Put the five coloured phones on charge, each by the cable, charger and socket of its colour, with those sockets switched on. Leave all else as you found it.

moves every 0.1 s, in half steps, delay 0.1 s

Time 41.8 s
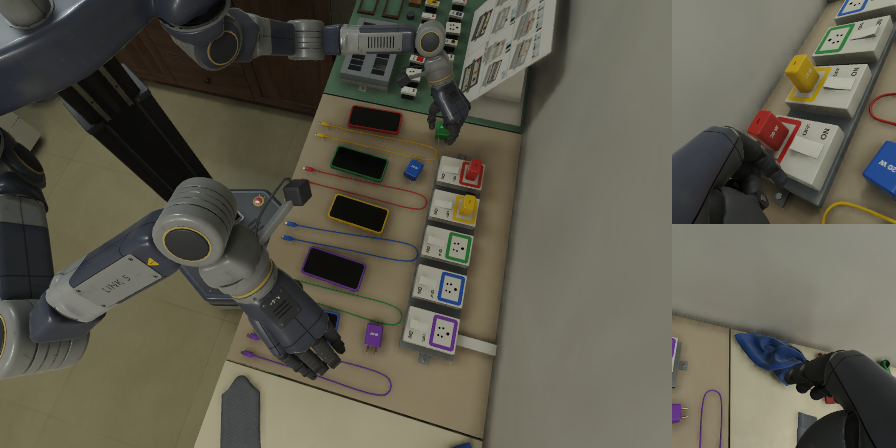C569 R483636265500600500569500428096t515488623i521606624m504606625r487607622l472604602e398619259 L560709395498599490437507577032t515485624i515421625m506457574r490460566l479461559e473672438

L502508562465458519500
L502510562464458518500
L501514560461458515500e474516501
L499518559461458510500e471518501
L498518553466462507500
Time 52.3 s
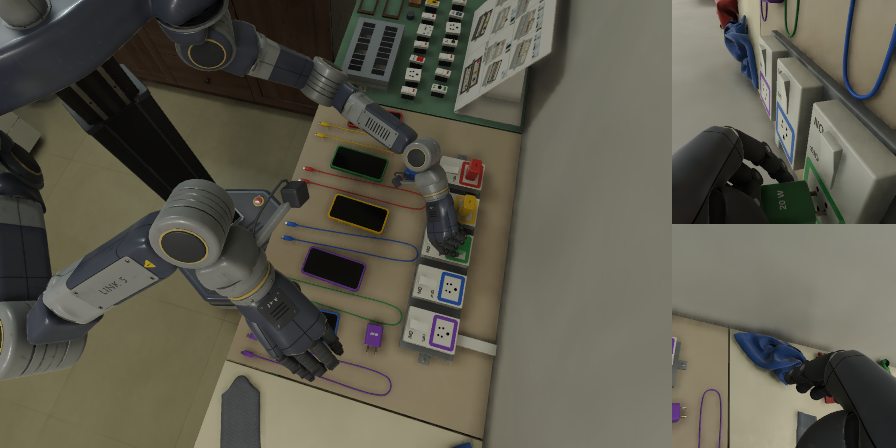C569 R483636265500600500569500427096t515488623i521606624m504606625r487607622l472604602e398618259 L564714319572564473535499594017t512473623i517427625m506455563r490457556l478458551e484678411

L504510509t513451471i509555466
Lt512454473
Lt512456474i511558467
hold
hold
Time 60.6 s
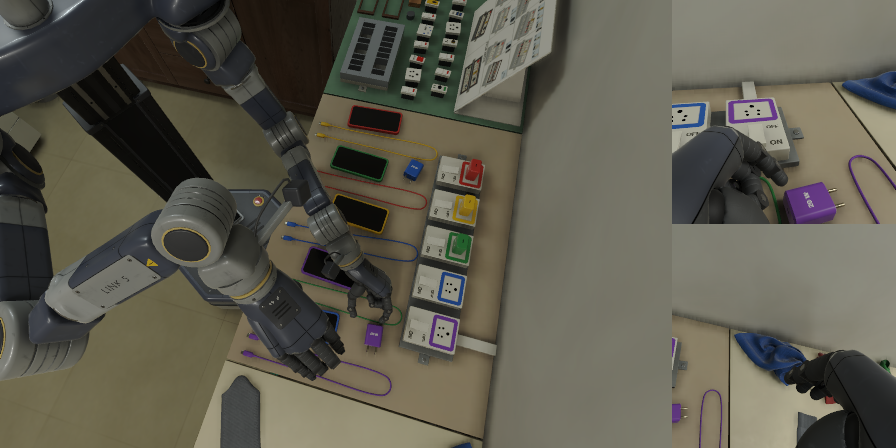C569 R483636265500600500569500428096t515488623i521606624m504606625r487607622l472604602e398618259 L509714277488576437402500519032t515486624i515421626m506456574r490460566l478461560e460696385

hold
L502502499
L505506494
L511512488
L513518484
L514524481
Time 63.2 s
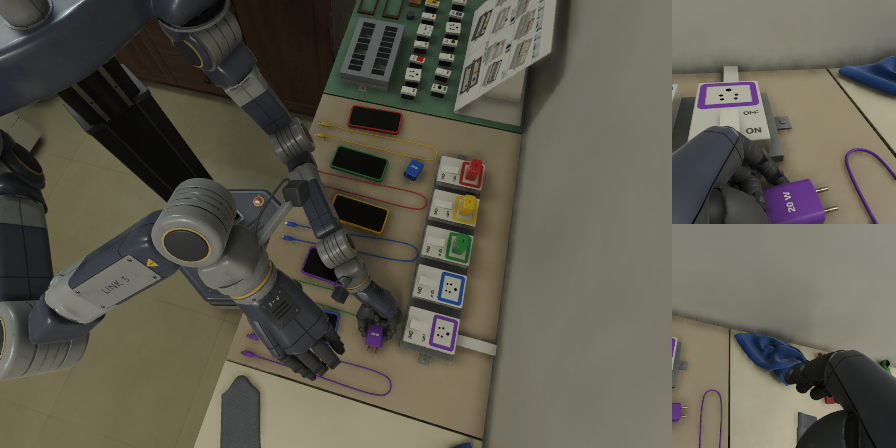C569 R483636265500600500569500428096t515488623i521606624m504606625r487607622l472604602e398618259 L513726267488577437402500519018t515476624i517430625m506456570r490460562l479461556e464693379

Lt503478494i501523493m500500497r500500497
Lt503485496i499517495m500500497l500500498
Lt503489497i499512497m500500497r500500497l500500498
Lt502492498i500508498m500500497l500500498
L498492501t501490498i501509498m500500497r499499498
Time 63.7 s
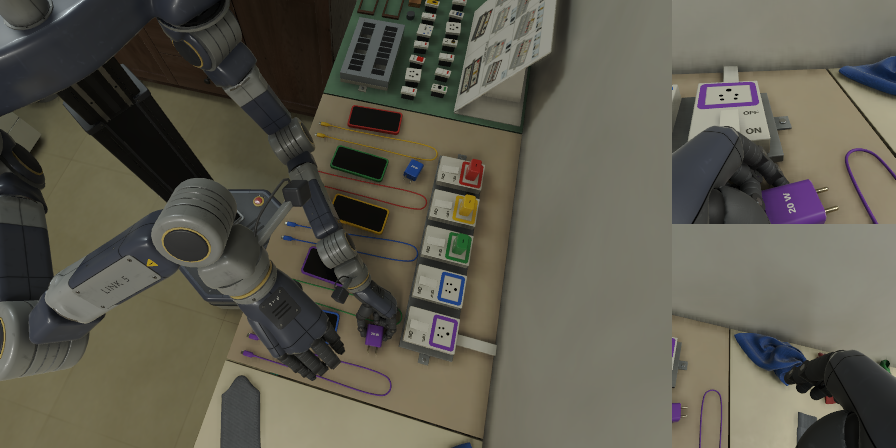C569 R483636265500600500569500428096t515488623i521606624m504606625r487607622l472604602e398618259 L513726267488576437402500519020t516477624i515430625m506456566r491460559l479461553e464693379

L498482501t501483496i503516496m500499498l500499499
L496468501t502473492i504526492r499498499
L491456504t503465487i505534486l500499500
L486448505l500499500
L485450506t503465487i505534486r500499499l500499499
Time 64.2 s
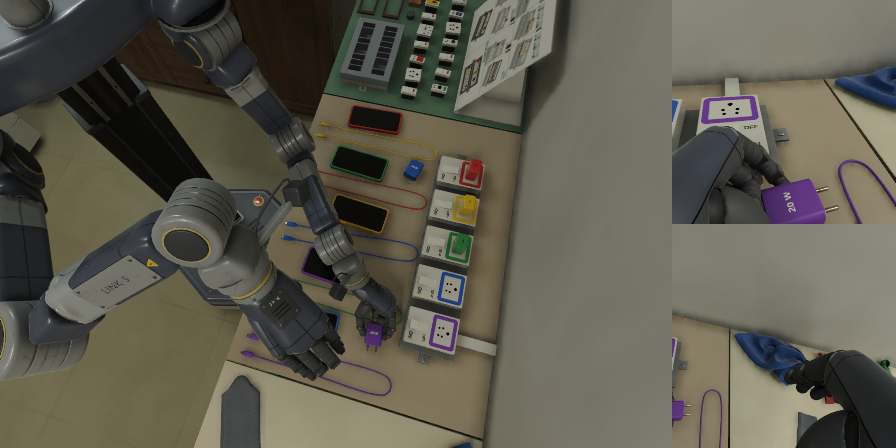C569 R483636265500600500569500428096t515488623i521606624m504606625r487607622l472604602e398618259 L511717268488576437402500519018t514476624i521430626m506455563r490458557l478459552e464693379

L486462505t506463486i501537484r500499499
L490474502t508462484i501539482e509496499
L494486502t507465487i505534487r500499499e509496499
Lt504472491i504527491m500499499e504498499
Lt503478494i502521494
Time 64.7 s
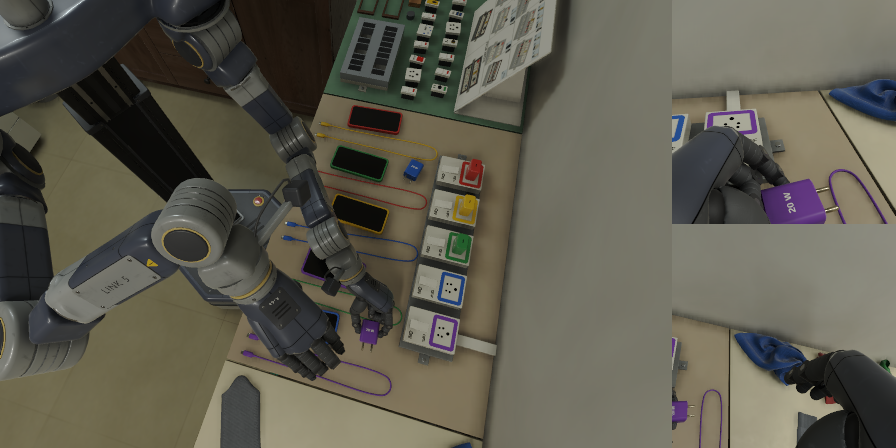C569 R483636265500600500569500428096t515488623i521606624m504606625r487607622l472604602e398618259 L509711268488577437402500519019t516476624i517430625m506455563r490457556l478458551e465692379

Lt503481495i501518495
Lt501487497i502512497
L501496502504504499500t501489498i502510498
L504490499509510496500t500487497i501512497
L510482498517518493500t501480495i503519495m500501501
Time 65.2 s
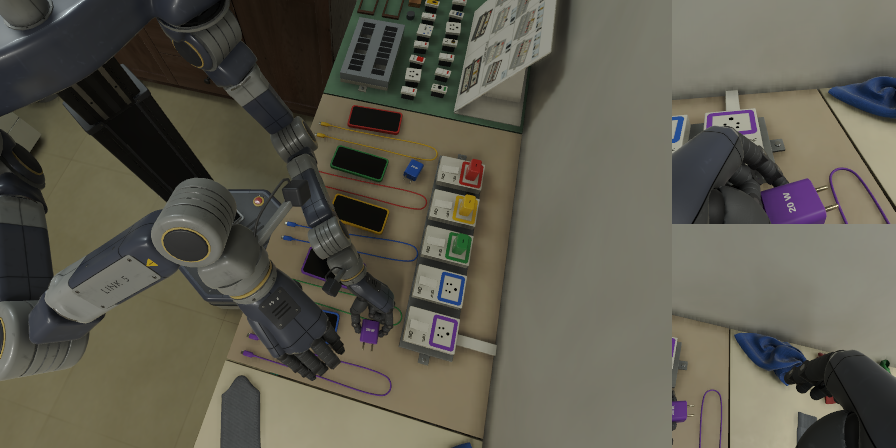C569 R483636265500600500569500428096t515488623i521606624m504606625r487607622l472604602e398618259 L509711268487578439402500522021t517477624i515429625m506454562r490457556l478458551e465692379

L516476499525526490500t502472491i504527491
L520470498531534488500t502470490i505529490
L524468496536540485500
L525468495536542482500t502471491
L525474495534544479500t502472491i503528490
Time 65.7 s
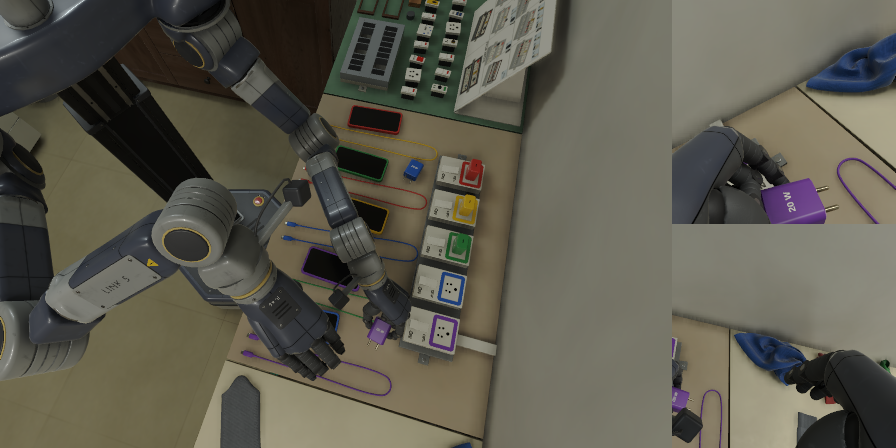C569 R483636265500600500569500428096t515488623i521606624m504606625r487607622l472604602e398618259 L515705268482593468414501550019t516476624i516430625m506455563r490457556l478458551e478682372

L528480498531544474500t502473492i503527491
L530488498529542472500t502475492i503525492m500500499
L530494498527542469500t502478494i504522494e526452477
L530496498525542466500t501480495i502520495
L533498499522542465500
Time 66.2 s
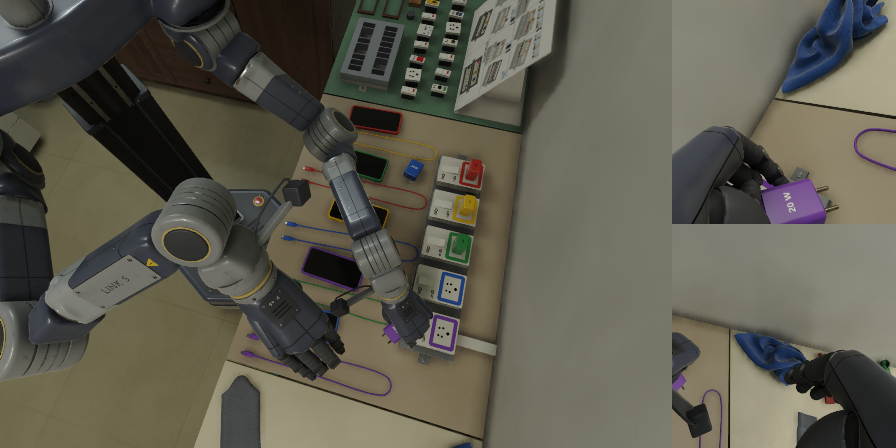C569 R483636265500600500569500428096t515488623i521606624m504606625r487607622l472604602e398618259 L524702268502600500442501581019t516477624i516430625m506455562r490457556l478458551e489667365

L532500500519542465500t501481495i502519495
L530500501515542463500t501483496i502517496
L531500503511542460500t501485496i502515496
L531500506509542460500
L532504507506544459500
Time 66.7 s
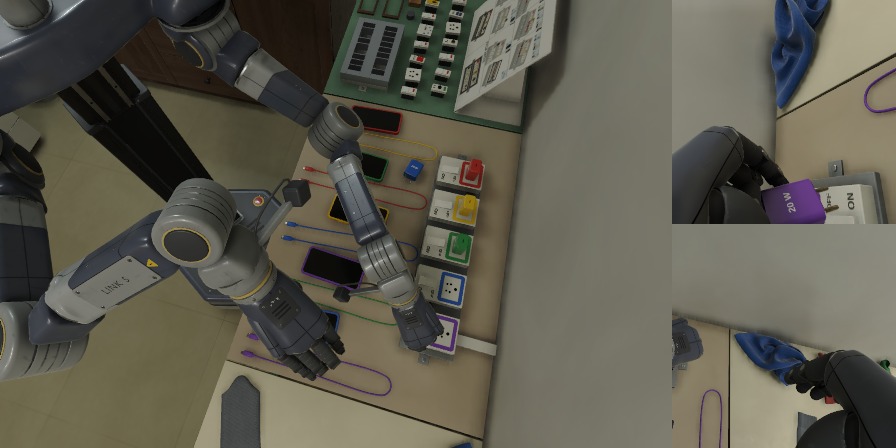C569 R483636265500600500569500428096t515488623i521606624m504606625r487607622l472604602e398618259 L535702268539592508479501598020t516477624i515430625m506455562r490457556l478458551e491663365

L531506506503544459500t501480495i503519495
L529510507501540460500t501474493i503524493e510508535
L531514506498536465500t502472491i504527491
L529516504497532471500
L523518501498522480500t502475492i504525492
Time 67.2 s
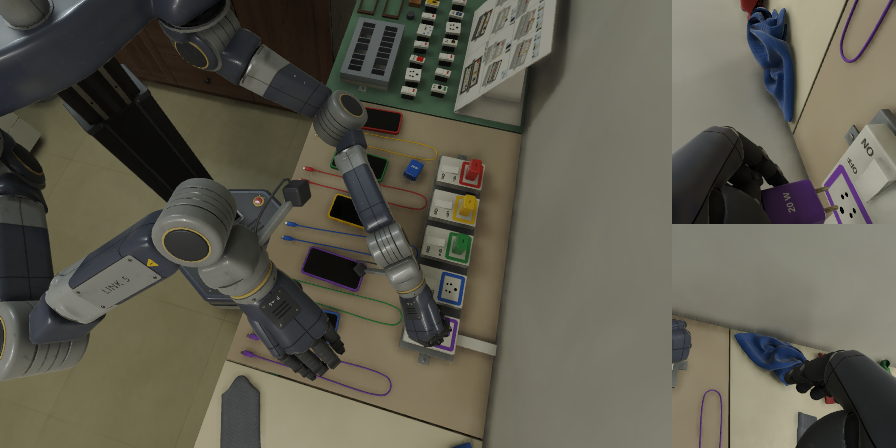C569 R483636265500600500569500428096t515488623i521606624m504606625r487607622l472604602e398618259 L547705269571569486520500598019t516476624i516430625m506455562r490457556l478458551e494666375

L518518502499512488500t502476493i503524492
L512512499498506494500
L504506499t501478494i502523493
Lt501479494i502521494
Lt501480495i502520495
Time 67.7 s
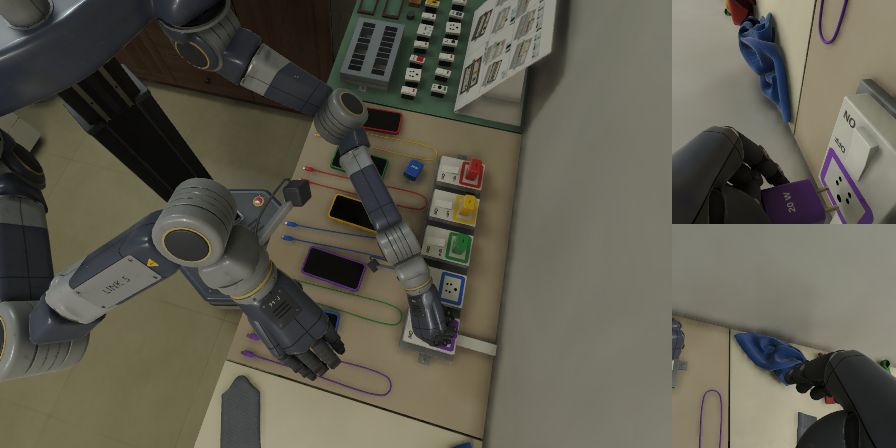C569 R483636265500600500569500428096t515488623i521606624m504606625r487607622l472604602e398618259 L550708268574565481526499597019t515477624i515430625m506455562r490457556l478458551e494666376

Lt501482495i503518495
L498498501t501483496i503517496
Lt500485496i502516496
Lt500483496i502517495
Lt501482496i502519495
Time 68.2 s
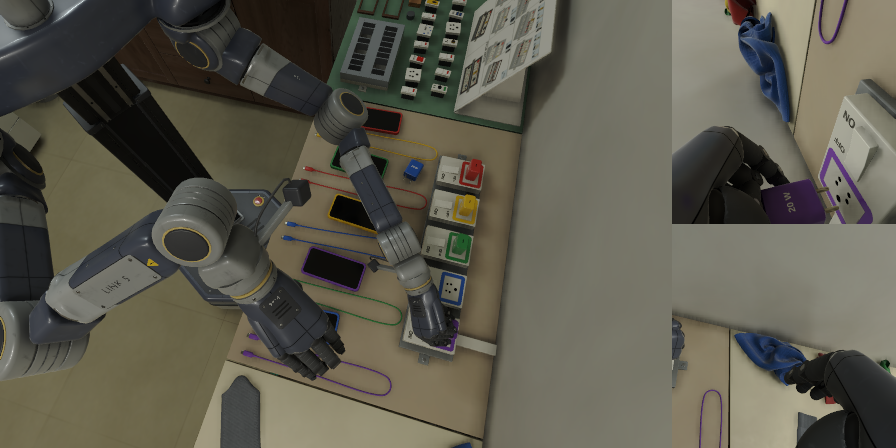C569 R483636265500600500569500428096t515488623i521606624m504606625r487607622l472604602e398618259 L550708268573565481526499597019t515477624i515429625m506455562r490457556l478458551e494666375

Lt501479495i503521494
L496498501t502476493i503523493
L494496502
Lt502477493
Lt502478494i504522494
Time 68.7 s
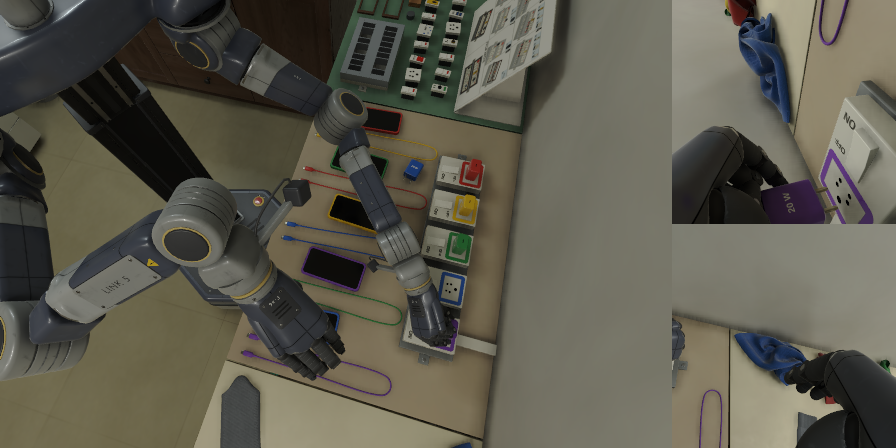C569 R483636265500600500569500428096t515488623i521606624m504606625r487607622l472604602e398618259 L550708268574565481526499597019t515477624i514430625m506455562r490457556l478458551e494666376

hold
hold
L497500499t501479494i502521494
L496504501500502500500
L494506499501504497500
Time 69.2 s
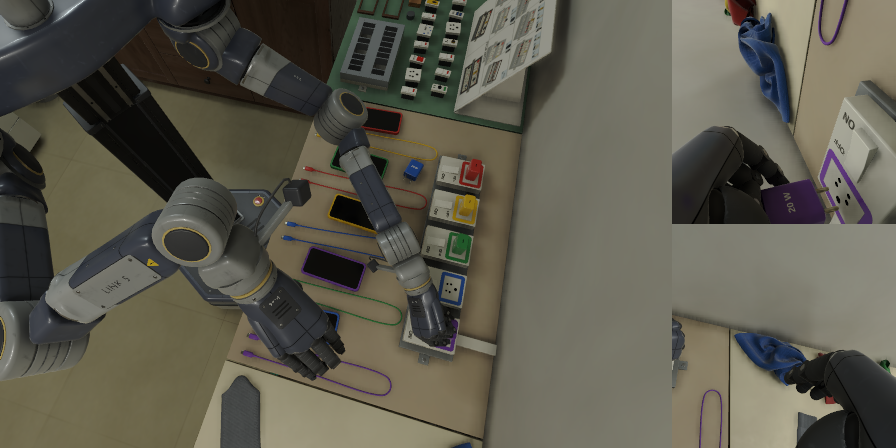C569 R483636265500600500569500428096t515488623i521606624m504606625r487607622l472604602e398618259 L550708268573565480526500596019t515477624i514430625m506455562r490457556l478458551e494666375

L496508501501504497500t501480495i503520495
L496508501
L498508501
L497510499t500482495i503518495
L496512501t501478494i504523494m500500501
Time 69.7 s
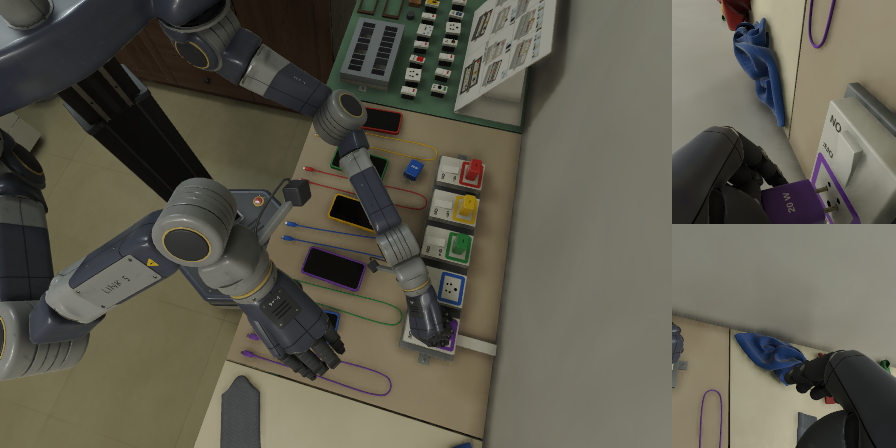C569 R483636265500600500569500428096t515488623i521606624m504606625r487607622l472604602e398618259 L550711268574564479528499596019t515477624i514429625m506455562r490457556l478458551e494666375

L498512504t503463486i506537485m500500502r500500501l500500501
L499514506t507452476i509548474m500500501
L498516508
L501518512503500501500t508453476i508549473
L501518512i509553471r500500499l500500499
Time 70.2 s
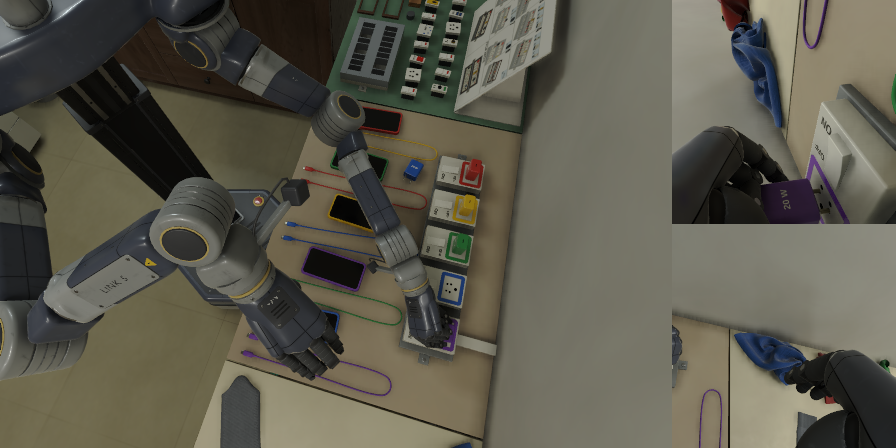C569 R483636265500600500569500428096t515488623i521606624m504606625r487607622l472604602e398618259 L550713268574564479528500596016t511471623i515426626m506455564r490457557l478458552e493667375

L501518512t511455475i511558465m500500499
L500514510t512455474i513561463
L497514509
hold
L496512505
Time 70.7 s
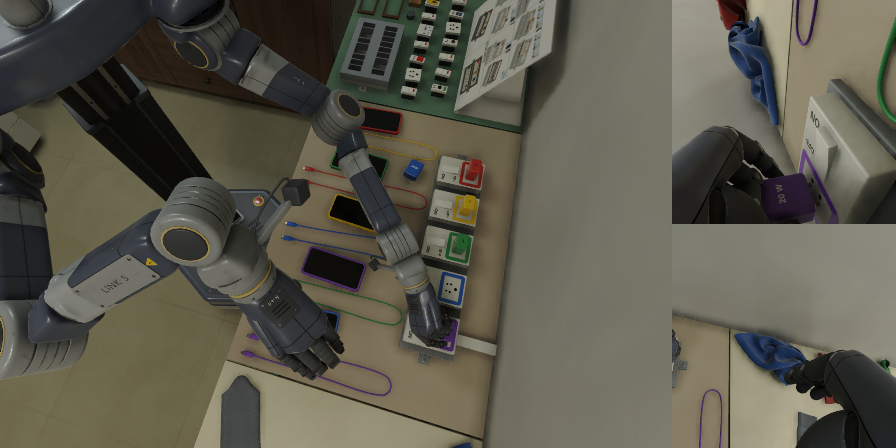C569 R483636265500600500569500428096t515488623i521606624m504606625r487607622l472604602e398618259 L550714270574563478528499596014t512467622i513421624m506455563r490457556l478458551e493668376

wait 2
L495510503t509466483i510552479
L497508502t503488496i503520497
L496506501t500501500i500499500
L496502501t500501500i500497500
L497500499t501502500i500495500
L497496495t501503500i500496500
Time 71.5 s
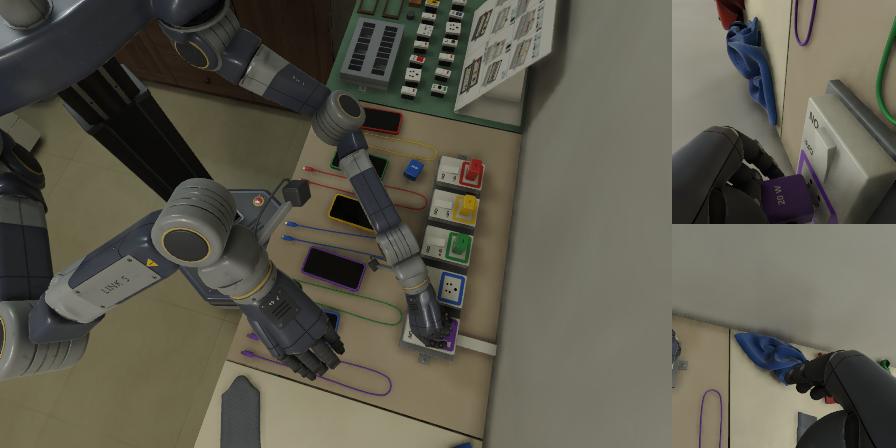C569 R483636265500600500569500428096t515488623i521606624m504606625r487607622l472604602e398618259 L550715269574564479528499596018t511470622i513419624m506455563r490457556l478458551e493668376

L494496495t503517501i501493501m500502504r500502504l501501504
L494496495t504520501i501497501m500501509r500501504l500501503
L495496496i501501501m500499508r500502507l501502506
L499492498t502506501i501505501m500500507l500501503
L502484503498500501500t500499501i501505500m500500504r500500504
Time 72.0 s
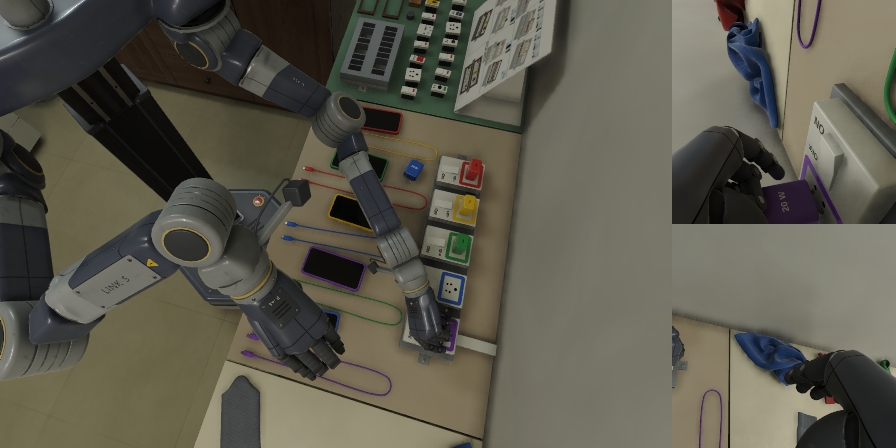C569 R483636265500600500569500428096t515488623i521606624m504606625r487607622l472604602e398618259 L550714268574564479528499596040t515491624i514415625m506456571r490460562l478461556e493667374

L509478506m500500502r500500502l500500502
L518488502m500500501r500500502
L525502497t500499500m500500501l501500502
L515514497r500500502
L502522499499498498500l501500501
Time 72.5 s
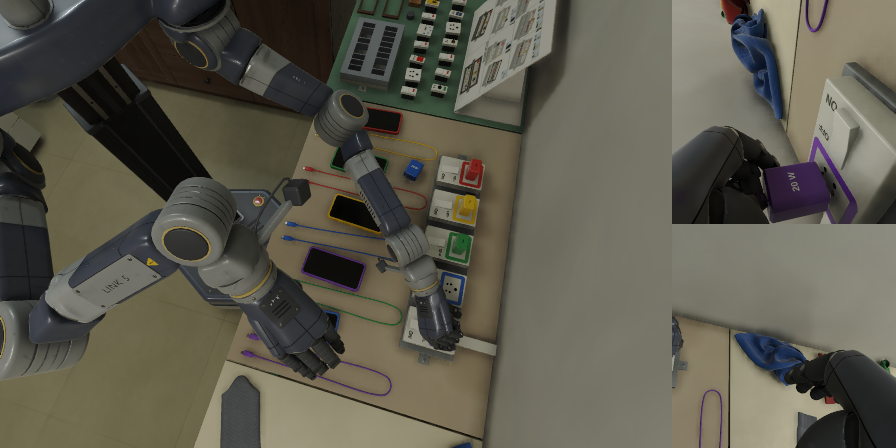C569 R483636265500600500569500428096t515488623i521606624m504606625r487607622l472604602e398618259 L555713267573564478528500596035t515488625i515419625m506457573r490460565l479461558e494664372

L497530502l500500501
L495542503501500502500
L496550505
L497552509m500499504
L496538508m500500506
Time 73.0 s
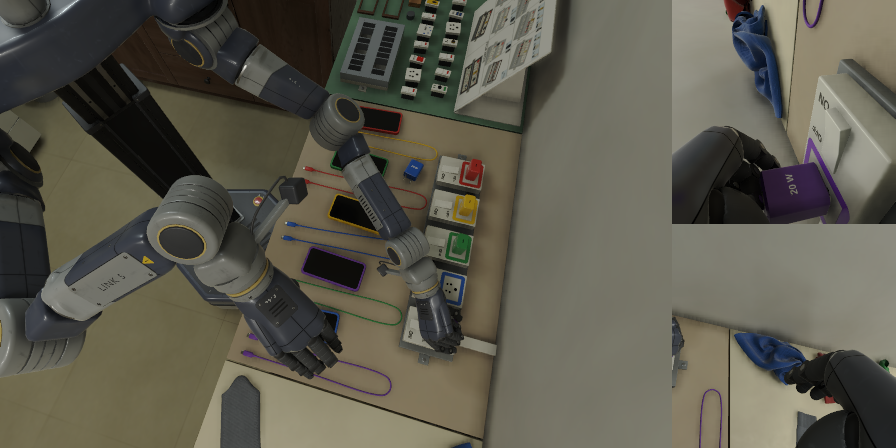C569 R482635265500600500569500428096t515488623i521606624m504606625r487607622l472604602e398618259 L555714266574563477528503596035t515488625i515419625m507457570r490459566l478461559e493664370

L494524509
L490506510m499500507e507498514
L479488512m499499506
L454484517m499498505
L431486526503500498500m500499501
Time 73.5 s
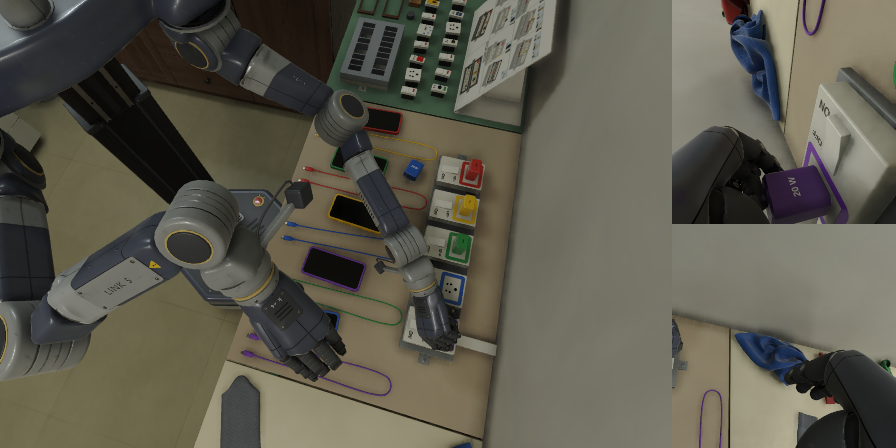C569 R484636264500600500569501428096t515488623i521606624m504606625r487607622l472604602e398619259 L552713268573565479528500596035t515488625i515419625m506457577r490459566l478461559e494664373

L427492538511500495500m500500498
L435502547517500493500
L455514544515500494500m500501498
L471524532512500496500
L483530517509500499500
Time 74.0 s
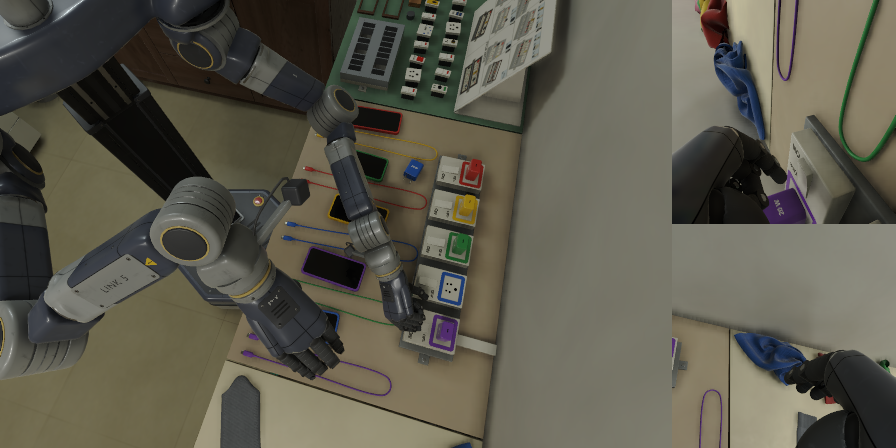C569 R483636265500600500569500428096t515488623i521606624m504606625r487607622l472604602e398618259 L536715280576564486528488595035t515488625i515419625m506457575r490459566l478461559e489676387

L492530506
L497530502
L499530503
L501510504
L501490504i503497501
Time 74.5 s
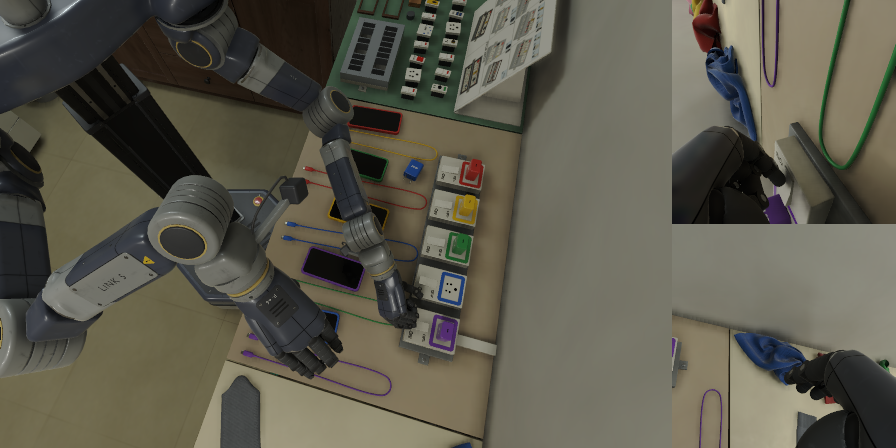C569 R483635265500600500569500428096t515488623i521606624m504606625r487607622l472604602e398618259 L535717280576563486528488595035t515488625i513419625m506457575r490459566l478461559e487677387

L501462502
L498438501
L497440502i500501500
L497458502i499501500e517478496
L497478499
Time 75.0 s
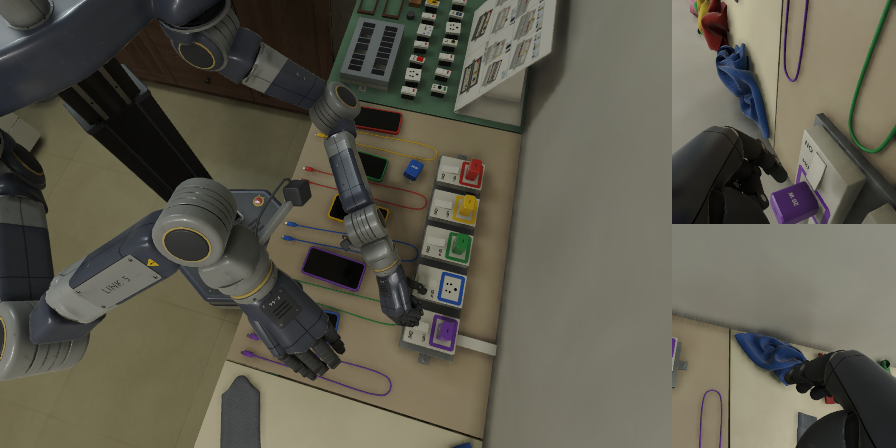C569 R483636265500600500569500428096t515488623i521606624m504606625r487607622l472604602e398618259 L535706280576564487528486595035t515488625i516418625m506457575r490459566l478461559e491674387

hold
hold
hold
L499498513501496504500
L501498526500490510500t501491499i501509499m500500499r500500499
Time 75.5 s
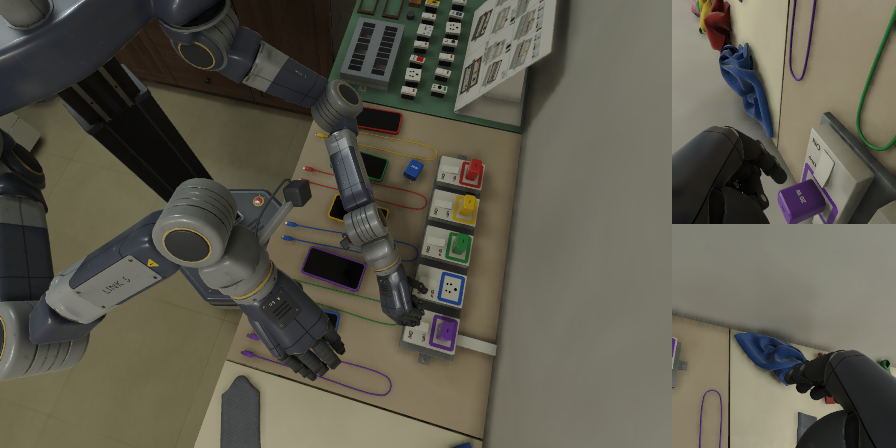C569 R483636265500600500569500428096t515488623i521606624m504606625r487607622l472604602e398618259 L535705281576564487528486595035t515488625i515419625m506457575r490459566l478461559e492672387

L504500548502480520500t500498500i500502500
L506502569503472529500t501487499i501512499m500500498r500500498l501500499
L509502586502466538500t499503500i499497500m500499500r500501500l501500500
L511502597499462544500r500500501
L513502603496460544500m500500501r500500501
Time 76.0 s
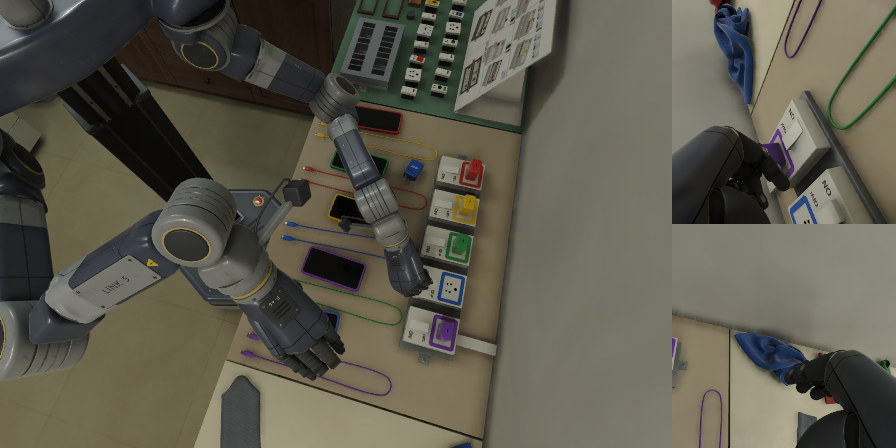C569 R483636265500600500569500428096t515488623i521606624m504606625r487607622l472604602e398618259 L537706299557582505507490599025t515481624i515425625m506457573r490460565l479461559e490674394

L512502606495460545500t500503500e489508547
L512502606492460545500e485508549
L514502607489460544500e479512546
L512504609484460543500e470518545
L513504610482458541500e466518543
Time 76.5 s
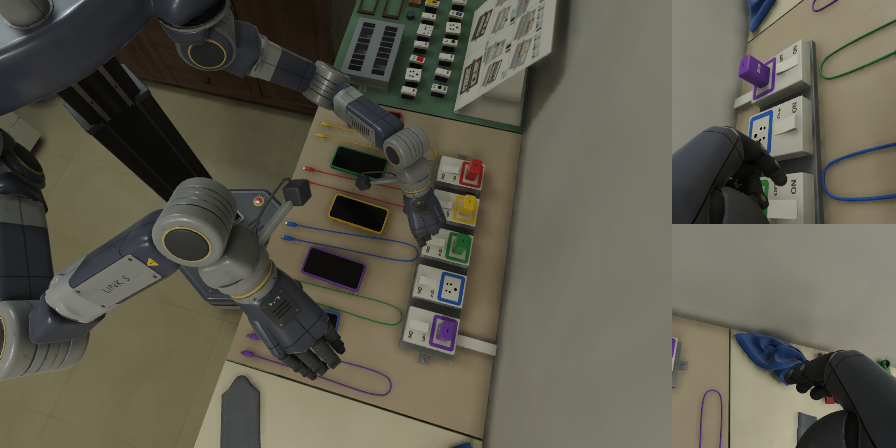C569 R483636265500600500569500428096t515488623i521606624m504606625r487607622l472604602e398618259 L539708329514599510472494596032t515485624i515421625m506457574r490460566l479461559e485678408

L513504610479460539500e464518539
L512504609476460539500e462516536
L511506611473460535500e461516532
L510508612471460532500
L507512612468460532500
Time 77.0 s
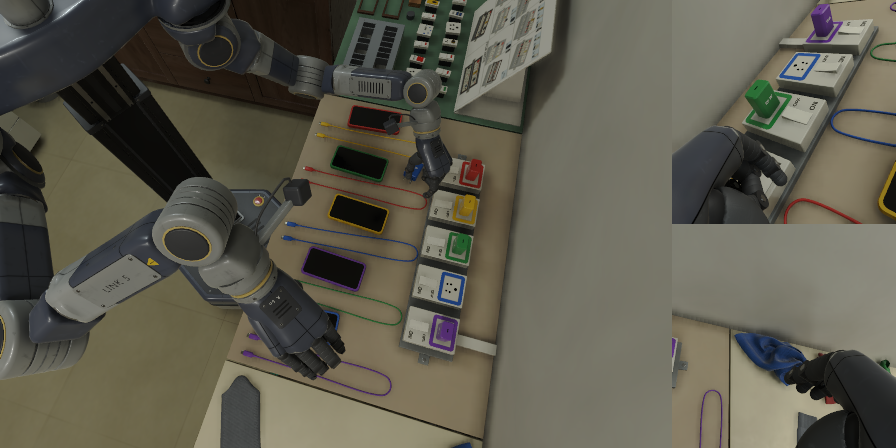C569 R483636265500600500569500428096t515488623i521606624m504606625r487607622l472604602e398618259 L542710359477596484438499579032t515485624i515421625m506457574r490460566l479461559e474683419

L508514609467462530500
L507516598470466523500
L504514583475470520500
L501510558483480514500
L500506534488488508500
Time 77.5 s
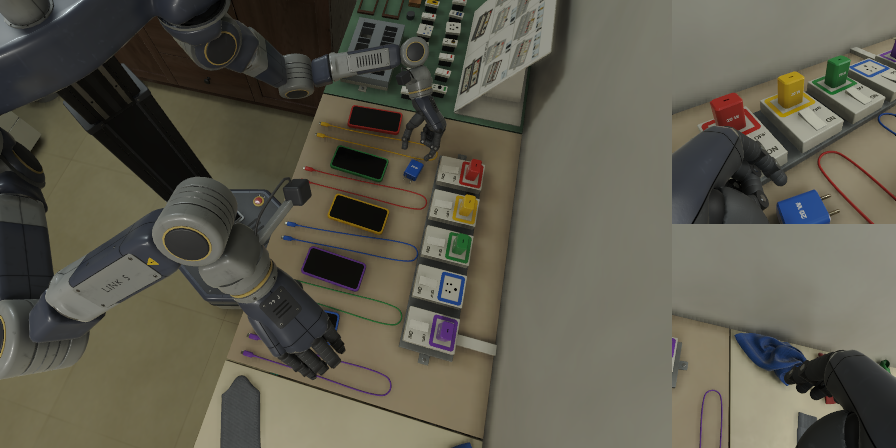C569 R483636265500600500569500428096t515488623i521606624m504606625r487607622l472604602e398618259 L544714385467578448416500554032t515485624i515421625m506457574r490460566l479461559e464687424

L499502516
hold
hold
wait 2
L499498498
hold
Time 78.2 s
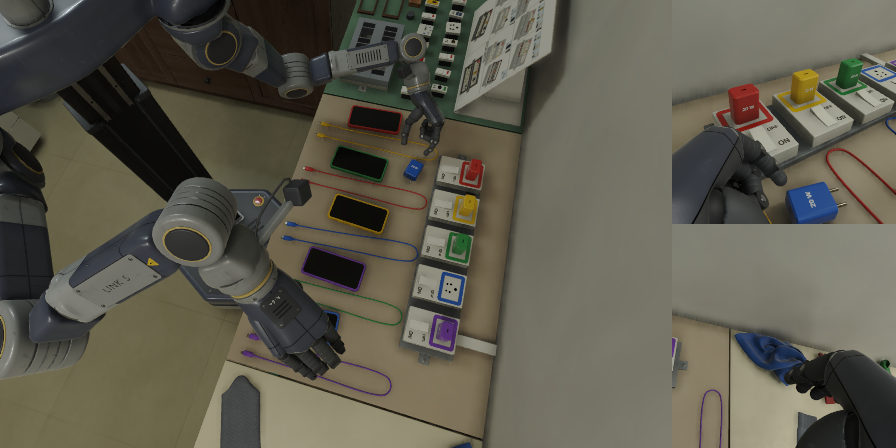C569 R483636265500600500569500428096t515488623i521606624m504606625r487607622l472604602e398618259 L544714387467577445414500552032t515485624i515421625m506457574r490460566l479461559e464687424

L499498498
hold
hold
L499502496
L500506490
L501514484
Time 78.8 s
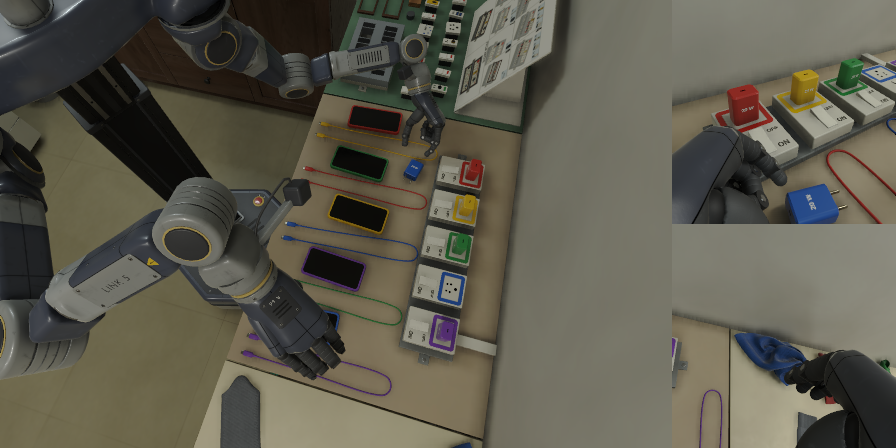C569 R483636265500600500569500428096t515488623i521606624m504606625r487607622l472604602e398618259 L545715386467577445414500552032t515485624i515421625m506457574r490460566l479461559e464687423

L504520478
L503524473
L501526473500498500500
L497526478e497504495
L491524484
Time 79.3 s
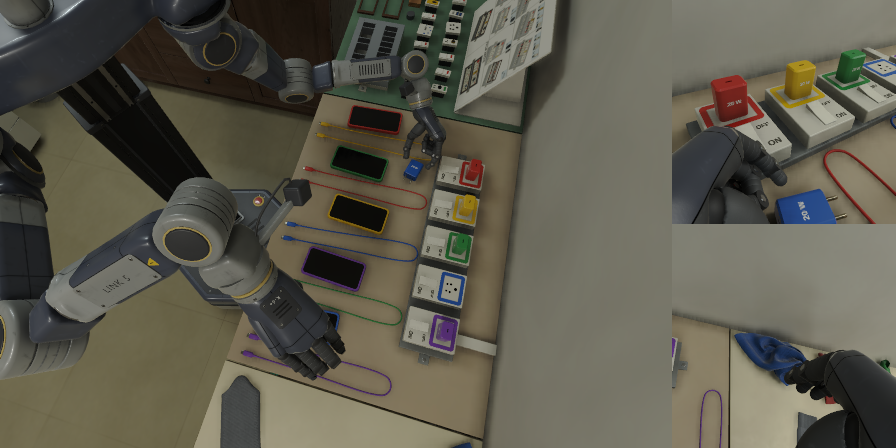C569 R483636265500600500569500428096t515488623i521606624m504606625r487607622l472604602e398618259 L546721379467577445414500551032t515485624i515421625m506457574r490460566l479461559e465688421

L490520490
L492516488
L494510492
L495504496
hold
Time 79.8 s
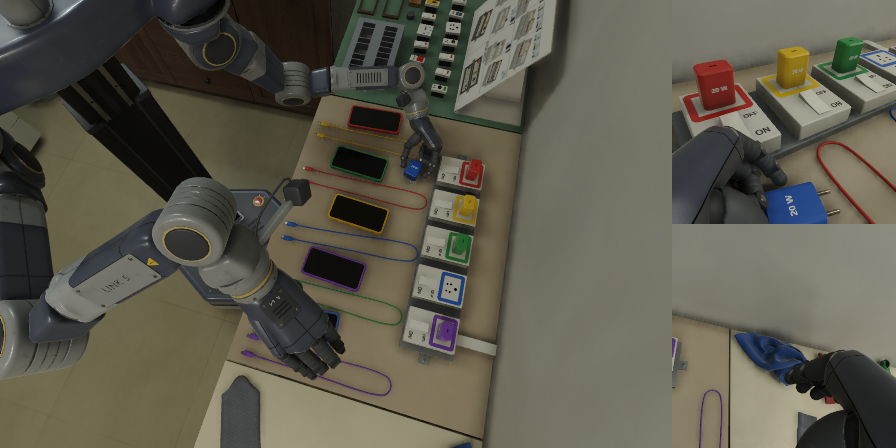C569 R483636265500600500569500428096t515488623i521606624m504606625r487607622l472604602e398618259 L544726376467577445414500551032t515485624i515421625m506457574r490460566l479461559e463690420

hold
Lt500495500i500504500
Lt500494500i500510500
L497498499i500507500
Lt500496500
Lt500497500i500503500
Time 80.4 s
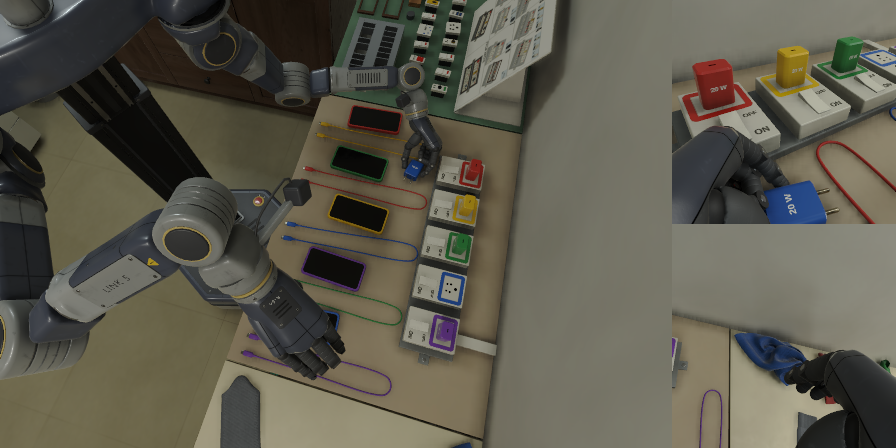C569 R483636265500600500569500428096t515488623i521606624m504606625r487607622l472604602e398618259 L544726376467577445414500551022t515480624i515428625m506457574r490460566l479461559e463690419

Lt500497500
Lt500491498i501510498
Lt503468490i505531489m500500498r500500497l500500498
Lt506451476i508546475m500500497
Lt507450474i508548472m500500497r500500497l500500497
Lm500500497r500500497
Lt508456478i507547475m500500497r500500497l501500498
